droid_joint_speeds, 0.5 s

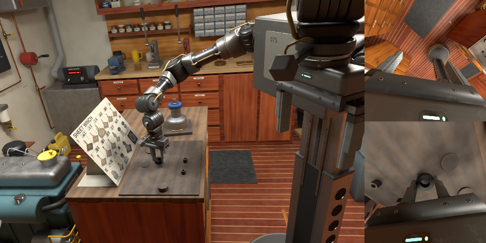R joints 60 43 -85 77 -69 -17 -99, 508 -374 42, 0 0 -100, 63 -78 0, 42. L joints -23 142 28 100 -73 45 131, 467 429 542, 0 0 -100, 0 -100 0, 110. Torso joints 935. Base. Camera 772 694 771, -31 -84 -44, -92 39 -9

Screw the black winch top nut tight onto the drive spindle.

[0.22, 0.52, -0.09, 0.57, -0.13, 0.14, 0.12, 0.67, 0.00, 0.00, 0.00, -0.01, 0.00, 0.00, -0.01, 0.00, -0.001, 0.000, 0.000, 0.000]
